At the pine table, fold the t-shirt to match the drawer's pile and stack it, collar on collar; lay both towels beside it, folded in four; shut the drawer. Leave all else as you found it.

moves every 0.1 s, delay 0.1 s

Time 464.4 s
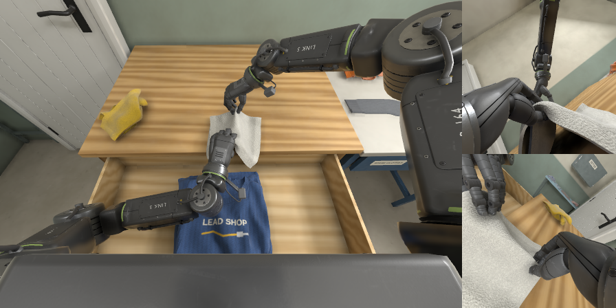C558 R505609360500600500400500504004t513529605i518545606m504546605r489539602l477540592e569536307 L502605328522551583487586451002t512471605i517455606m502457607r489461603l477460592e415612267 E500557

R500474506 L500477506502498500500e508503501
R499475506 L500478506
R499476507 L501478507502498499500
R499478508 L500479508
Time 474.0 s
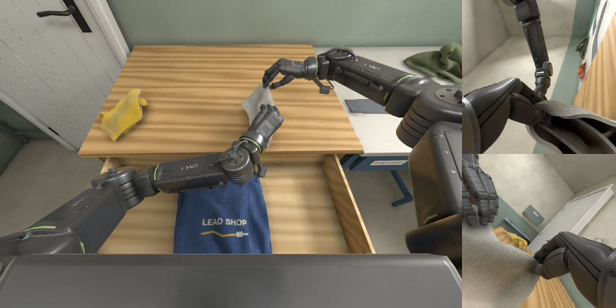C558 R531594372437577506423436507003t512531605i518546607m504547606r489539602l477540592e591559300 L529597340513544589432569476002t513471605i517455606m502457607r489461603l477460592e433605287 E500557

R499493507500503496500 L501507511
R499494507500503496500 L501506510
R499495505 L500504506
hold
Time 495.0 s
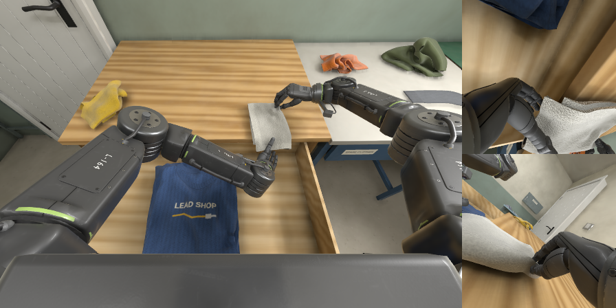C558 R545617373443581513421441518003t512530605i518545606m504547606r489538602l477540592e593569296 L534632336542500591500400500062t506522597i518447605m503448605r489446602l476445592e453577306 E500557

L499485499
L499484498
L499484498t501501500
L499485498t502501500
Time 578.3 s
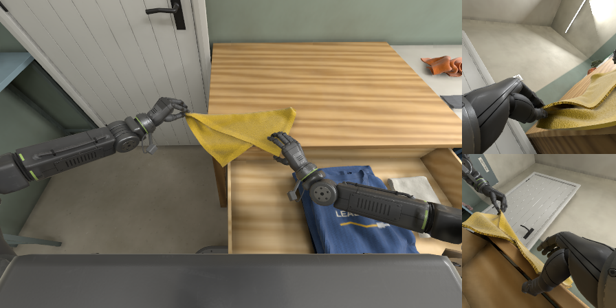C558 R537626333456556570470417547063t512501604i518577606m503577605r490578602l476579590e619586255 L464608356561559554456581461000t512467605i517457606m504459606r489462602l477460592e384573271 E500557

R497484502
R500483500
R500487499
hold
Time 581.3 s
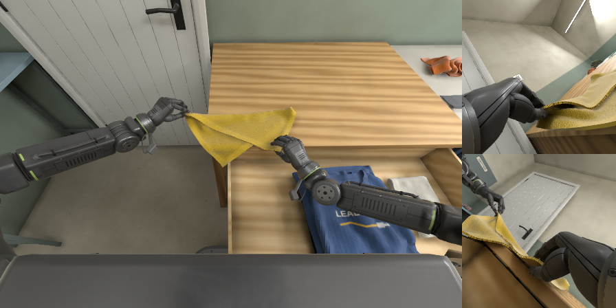C558 R538623331457556570470417548005t513529605i518547605m503545606r490546602l477545592e620584254 L464608356561558554456581461000t512467605i517457606m504459606r489462602l477460592e384573271 E500557

Rt500505500i500494500m500494500r500495500l500496500
Rt500507500i500494499m500494499r500495500
Rt500506499i500493498
Rt500508498i499495499
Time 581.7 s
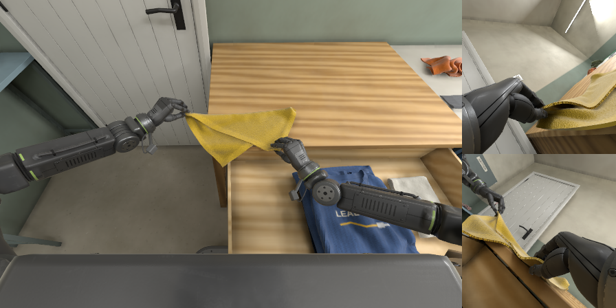C558 R538623331457556570470417548002t512529606i518545606m503542607r489540603l476540592e620584254 L464608356561558554456581461000t512467605i517457606m504459606r489462602l477460592e384573271 E500557

Rt501514496i499492497m501494497
Rt501518494i498490496m501493496
Rt502519494
hold
Rt502519494i500491497
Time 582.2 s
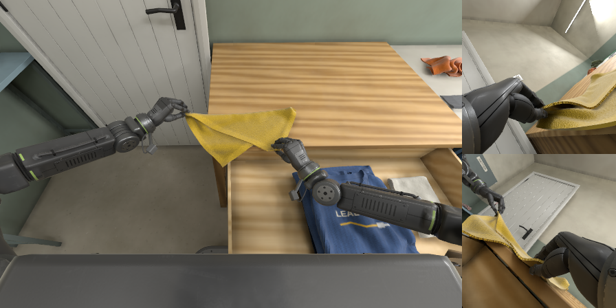C558 R538623331457556570470417548001t512529606i517543606m502541607r489539603l476540592e620584253 L464608356561558554456581461000t512467605i517457606m504459606r489462602l477460592e384573271 E500557

hold
hold
R507486500499497500500 L503489494500501501500
R513473500499494499500 L506479489500502501500
R518463501498492498500 L508470485500503501500e492484494
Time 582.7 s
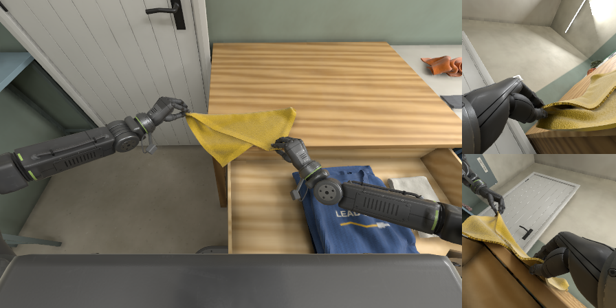C558 R539621331455557569469418548001t513529606i519543606m502542607r489539603l476540592e621583253 L464606355561559553456581461000t512467605i517457606m504459606r489462602l477460592e384573271 E500557

R519460501498491498500 L509468483499503501500
R519459502498490498500 L509467483499503501500
R519458502498490498500 L509468483499503501500
R519459501498491498500 L509468482499503501500
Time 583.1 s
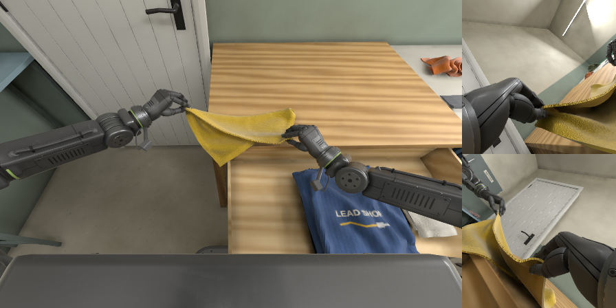C558 R545608332450559563463419546001t513529606i519543606m502542607r489539603l476540592e626572250 L467596350562560551454580462000t512467605i517457606m504459606r489462602l477460592e381568268 E500557

R519459500498492498500 L510469481499504501500
R519460497498493498500 L512470479499504502500
R519460495497494498500 L513472476499504502500
R518461493 L514474473498504502500
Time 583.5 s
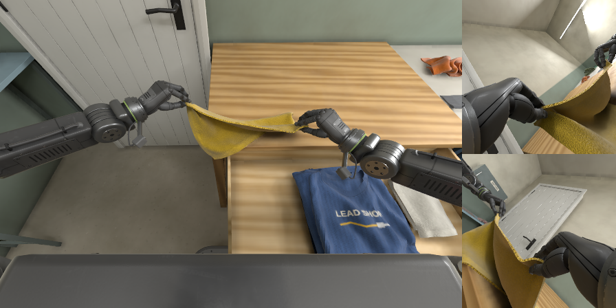C558 R551595332446562557456422544001t513529606i519543606m502542607r489538602l476540592e629561245 L471586344562562548451579463000t512467605i517457606m504459606r489462602l477460592e379564266 E500557

R518461491498497499500 L515476472498505502500
R517462490498498498500 L515477471498505502500
R517462490498498498500 L516476471499505502500
R517462490498497498500 L516477470499505502500
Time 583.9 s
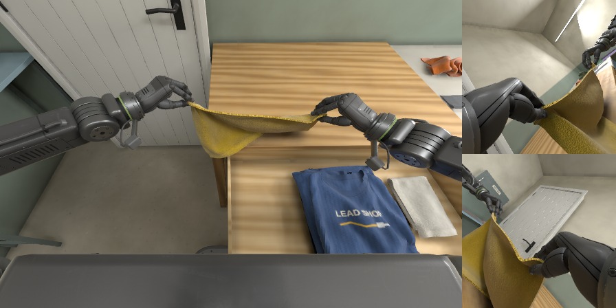C558 R557582329445565553453424544001t513529606i519543606m502542607r489538602l476540592e630552238 L475578335563564543447576464000t512467605i517457606m504459606r489462602l477460592e377562263 E500557

R516463490498497498500e499477479 L515478472499505502500
R511474492498498499500 L511484479
L506491488499502501500
L503497495
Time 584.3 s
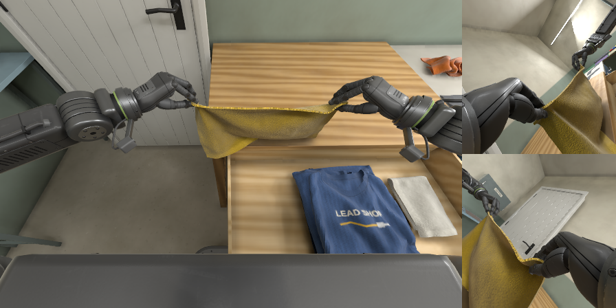C558 R561572327445567551450426545001t513529606i519543606m502542607r489538602l476540592e630544231 L479572328563566540444575465000t512467605i517457606m504459606r489462602l477460592e376561261 E500557

hold
R500499500
R500499499
hold
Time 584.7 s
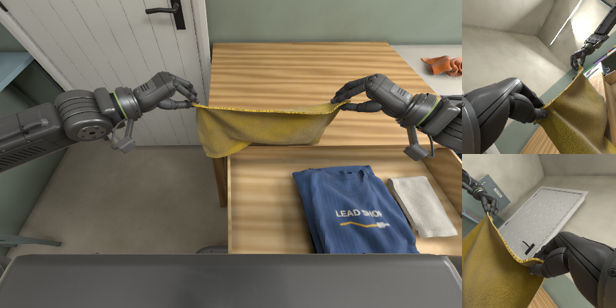C558 R562571326445567550451426545001t513529606i519543606m502542607r489538602l476540592e630543230 L480571327563567539443574465000t512467605i517457606m504459606r489462602l477460592e376561262 E500557

hold
hold
hold
hold
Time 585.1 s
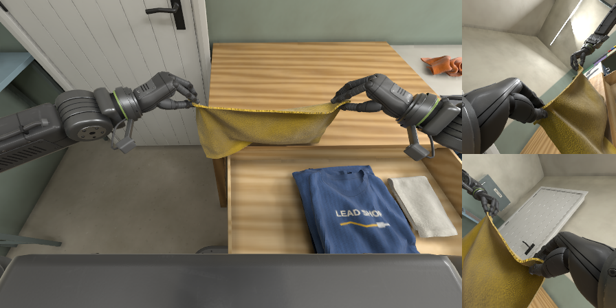C558 R562571326445567550451426545001t513529606i519543606m502542607r489538602l476540592e630543230 L480571327563567539443574465000t512467605i517457606m504459606r489462602l477460592e377561262 E500557

hold
hold
hold
hold
hold
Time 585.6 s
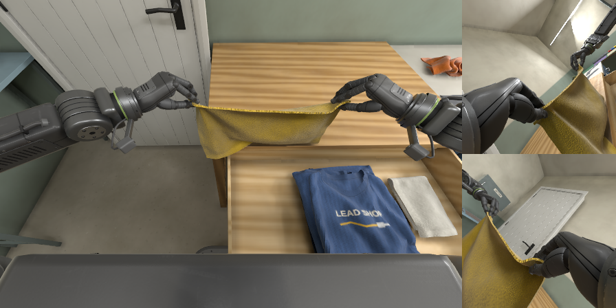C558 R562571326445567550451426545001t513529606i519543606m502542607r489538602l476540592e630543230 L480571327563567539443574465000t512467605i517457606m504459606r489462602l477460592e377561262 E500557

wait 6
R500492498 L500492498500501500500
R501485498500499500500 L499484497500502500500
R501479497500498500500 L499479497500503500500
R501477496500498500500 L499477497500504500500
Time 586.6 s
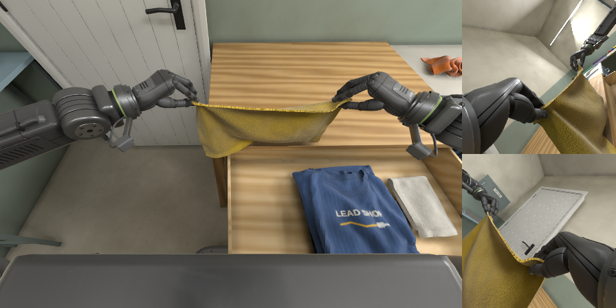C558 R562569326445567550451426545001t513529606i519543606m502542607r489538602l476540592e629542230 L480569327564567538443574466000t512467605i517457606m504459606r489462602l477460592e376559262 E500557

R501477496500498500500 L500477497500504500500
R500478496500498500500 L500478496500504500500
R500484496 L500484495500504499500
R500491495 L500491495
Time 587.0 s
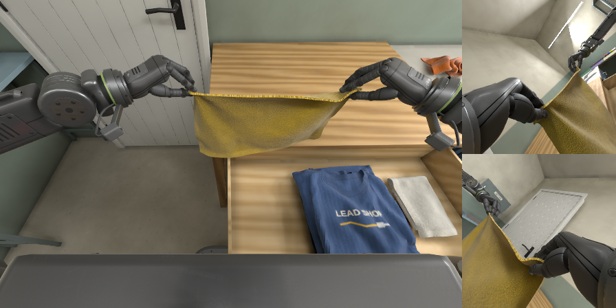C558 R562562325444567548449426544001t513529606i519543606m502542607r489538602l476540592e629538228 L480562326565567536441574468000t512467605i517457606m504459606r489462602l477460592e376555262 E500557

R500496495 L500496495500502499500
R500499495 L500499495
R500506496 L500507496500501500500
R500514497 L500514497
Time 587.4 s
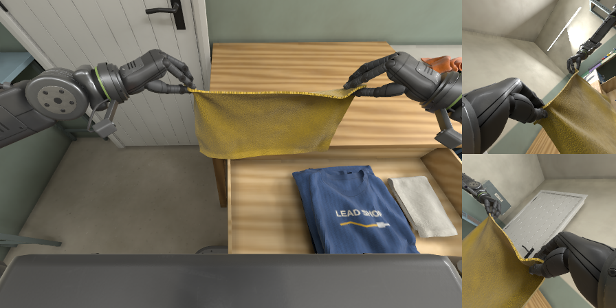C558 R562560324443567548449426544001t513529606i519543606m502542607r489538602l476540592e628537227 L480560324567567534441575470000t512467605i517457606m504459606r489462602l477460592e376555262 E500557

R499519498 L500519498500500500500
R499521499 L500521499500499500500
R499522499 L500522499
R500521499 L500521499
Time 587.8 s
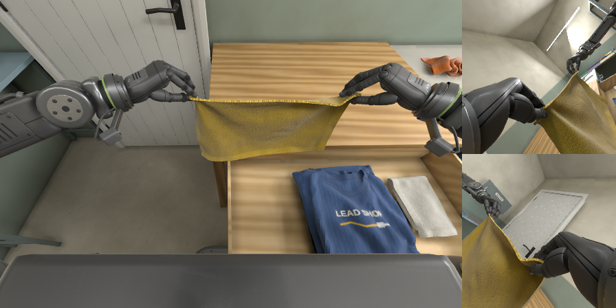C558 R562565324443567548449426544001t513529606i519543606m502542607r489538602l476540592e629539228 L480565324567567534441575470000t512467605i517457606m504459606r489462602l477460592e376558261 E500557

R500515498 L499515498500499500500
hold
hold
hold
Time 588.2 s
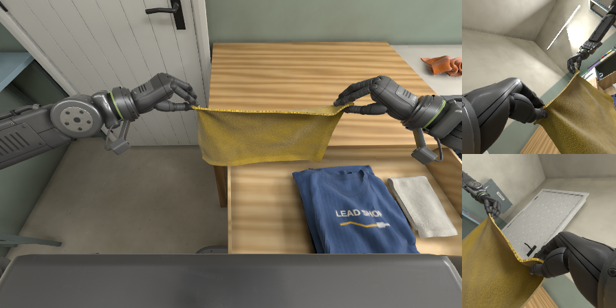C558 R562571324443567548449426544001t513529606i519543606m502542607r489538602l476540592e629541228 L480571324566566534441575469000t512467605i517457606m504459606r489462602l477460592e376560260 E500557

hold
hold
hold
L500499499
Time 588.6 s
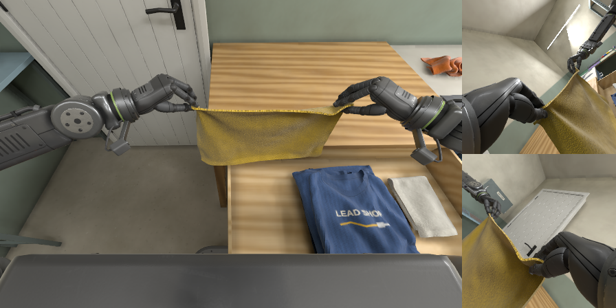C558 R562571323443567548449426544001t513529606i519543606m502542607r489538602l476540592e629541229 L480571324566567534441575469000t512467605i517457606m504459606r489462602l477460592e376560260 E500557

hold
hold
hold
hold
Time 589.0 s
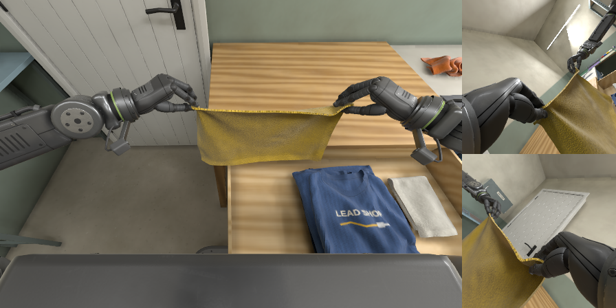C558 R562571323443567548449426544001t513529606i519543606m502542607r489538602l476540592e629541228 L480571324566567534441575469000t512467605i517457606m504459606r489462602l477460592e376560260 E500557

hold
hold
hold
hold
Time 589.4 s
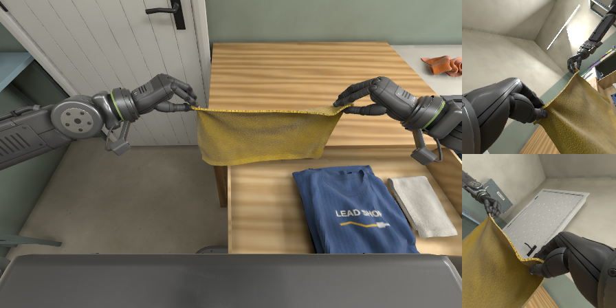C558 R562571323443567548449426544001t513529606i519543606m502542607r489538602l476540592e629541228 L480571324566567534441575469000t512467605i517457606m504459606r489462602l477460592e376560260 E500557

hold
R499506510501501500500 L499506510501498500500
R499513521501502500500 L499513521501495500500
R498518530501502501500 L499518530501493499500
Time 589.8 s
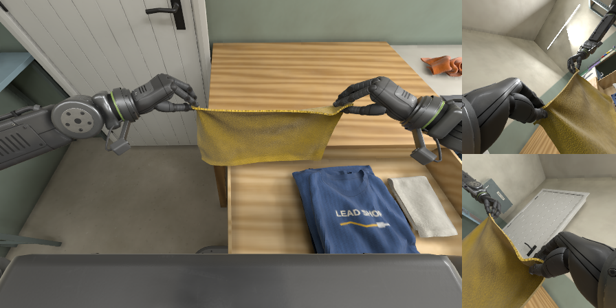C558 R562571324444567548449426544001t513529606i519543606m502542607r489538602l476540592e629542229 L480571325566567535441575469000t512467605i517457606m504459606r489462602l477460592e376560261 E500557

R498520533501503501500 L499520533501493499500
R498520533501503501500 L498520532501492499500e509497520
R498520532501503501500 L497520532501492499500e509496520
R498520532501503501500 L496520532501492499500e510498520
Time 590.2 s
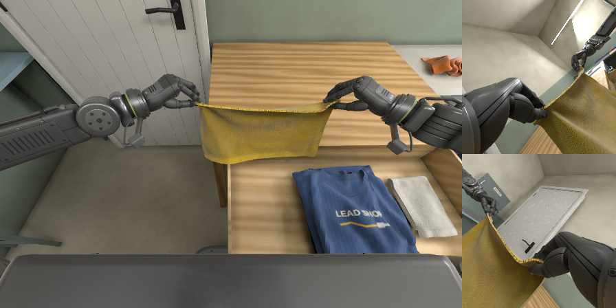C558 R562578335444566550451425544001t513529606i519543606m502542607r489538602l476540592e630551238 L480578335564565540445576465000t512467605i517457606m504459606r489462602l477460592e379560267 E500557

R498520533501504501500 L497521532501492499500e511506519
R498520533 L497521532501493499500e512510518
R497520532502503501500 L497520532501493499500
R498519531 L498520532501494499500
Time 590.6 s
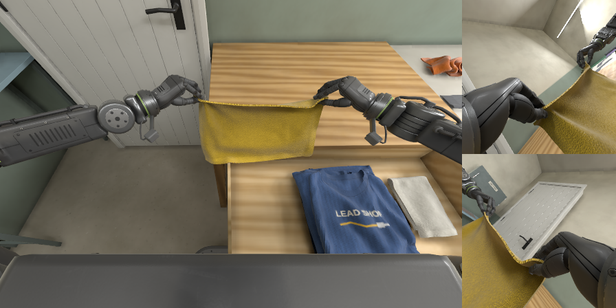C558 R561585346445565553454424545001t513529606i519543606m502542607r489538602l476540592e628561248 L479585346561564546449577461000t512467605i517457606m504459606r489462602l477460592e382561273 E500557

R498520531501503500500 L498520531501495499500
R498519531501503500500 L498520531501495499500
R498519531501503500500 L497520531501494500500
R498519531 L498519531501494500500
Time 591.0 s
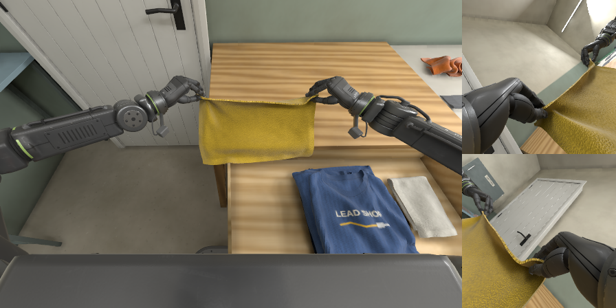C558 R561592357446564555456423545001t513529606i519543606m502542607r489538602l476540592e625569256 L479592357559563550452578459000t512467605i517457606m504459606r489462602l477460592e387567278 E500557

R498519531501503501500 L498519531501494499500
R498519531 L498519531501495499500
R498519531501503501500 L498520531501495499500
R498519531 L498519532501495499500
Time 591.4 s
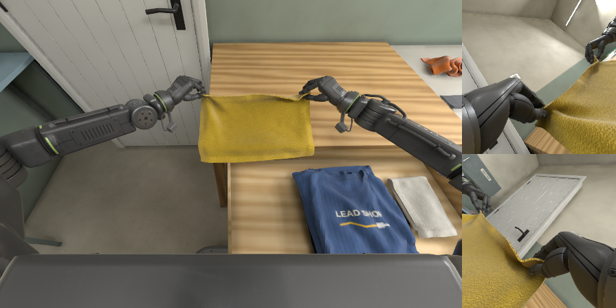C558 R560598367446562557457422546001t513529606i519543606m502542607r489538602l476540592e619575265 L478598368556562555455578457000t512467605i517457606m504459606r489462602l477460592e392571283 E500557

R499518529501502500500 L498518530500495500500
R499513521501502500500 L499513521500496500500
hold
hold
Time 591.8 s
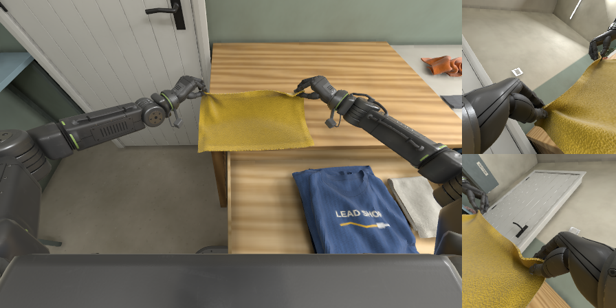C558 R560604377447562558459421546001t513529606i519543606m502542607r489538602l476540592e613580272 L478604378554562557458579455000t512467605i517457606m504459606r489462602l477460592e398573289 E500557

hold
hold
hold
hold
